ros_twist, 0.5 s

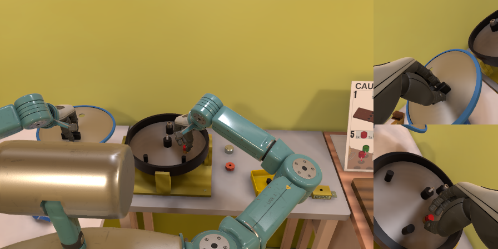R 586 -244 101, 0 0 -100, 94 34 0, 22, tips 15 29 124, 24 65 125, 6 67 125. L 593 90 174, 13 -3 -99, -97 18 -14, 8, tips 15 -37 125, 21 -60 127, 4 -60 126. Base. Camera -269 -150 861, 78 -9 -62, -12 -99 -1

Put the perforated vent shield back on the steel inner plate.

right_twist: {linear: {x: 0.012, y: -0.028, z: 0.076}, angular: {x: 0.00, y: 0.00, z: 0.00}}
right_gripper: {position: 0.039}
right_thumb: {thumb_x: 0.000, thumb_y: -0.006, thumb_z: 0.000}
right_index: {index_x: 0.000, index_y: 0.005, index_z: 0.000}
right_middle: {middle_x: 0.000, middle_y: 0.004, middle_z: 0.001}
left_twist: {linear: {x: 0.000, y: 0.000, z: 0.000}, angular: {x: 0.00, y: 0.00, z: 0.00}}
left_gripper: {position: 0.000}
left_thumb: {thumb_x: 0.000, thumb_y: 0.000, thumb_z: 0.000}
left_index: {index_x: 0.000, index_y: 0.000, index_z: 0.000}
left_middle: {middle_x: 0.000, middle_y: 0.000, middle_z: 0.000}
cmd_vel: {linear: {x: 0.000, y: 0.000}, angular: {z: 0.000}}
